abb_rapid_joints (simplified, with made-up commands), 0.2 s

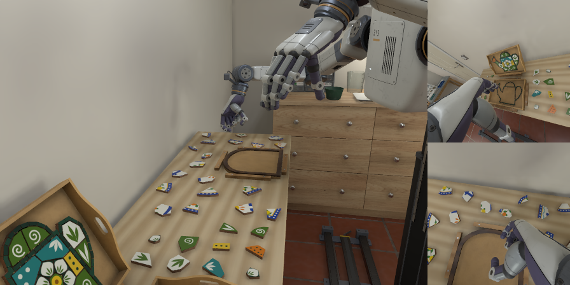R joints 20 60 -22 96 73 -77 56, 493 -362 932, -27 59 -76, 74 -38 -56, 29, tips 16 17 110, 16 77 109, 6 44 73, -10 40 66, -21 39 59. L joints 94 76 -70 129 70 -98 70, 459 337 1203, 0 0 -100, -92 -39 0, 96, tips 15 12 123, 21 -106 124, 4 -106 125, -13 -107 122, -28 -104 102. Torso joints 780. Base. Camera 625 950 1338, -3 -94 -33, -100 4 -3
T_ROB_R: MoveAbsJ [19.8,60.4,-21.6,95.9,72.5,-76.9,55.8], v10, fine, tool0;
T_ROB_R: g_MoveTo 28.8;
T_ROB_R: Set_thumb [15.5,16.5,110.3];
T_ROB_R: Set_index [15.9,76.9,109.1];
T_ROB_R: Set_middle [6.4,43.7,73.1];
T_ROB_R: Set_ring [-9.8,40.1,65.6];
T_ROB_R: Set_little [-21.0,38.8,58.9];
T_ROB_L: MoveAbsJ [94.1,75.7,-69.9,128.8,69.7,-97.7,70.3], v10, fine, tool0;
T_ROB_L: g_MoveTo 96.0;
T_ROB_L: Set_thumb [15.1,12.0,123.1];
T_ROB_L: Set_index [21.1,-105.7,124.2];
T_ROB_L: Set_middle [4.0,-106.2,125.3];
T_ROB_L: Set_ring [-12.5,-106.9,121.6];
T_ROB_L: Set_little [-28.1,-104.4,102.2];
Set_torso [780.1];
Set_base [0.0,0.0,0.0];

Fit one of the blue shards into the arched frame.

T_ROB_R: MoveAbsJ [23.1,57.0,-23.9,96.9,69.5,-78.8,59.4], v200, fine, tool0;
T_ROB_R: g_MoveTo 31.4;
T_ROB_R: Set_thumb [15.5,14.7,108.2];
T_ROB_R: Set_index [15.3,79.2,108.6];
T_ROB_R: Set_middle [6.0,43.3,74.2];
T_ROB_R: Set_ring [-9.8,40.1,66.7];
T_ROB_R: Set_little [-21.5,39.1,60.0];
T_ROB_L: MoveAbsJ [94.1,75.7,-69.9,128.9,69.8,-97.8,70.4], v10, fine, tool0;
Set_base [0.1,0.2,0.0];
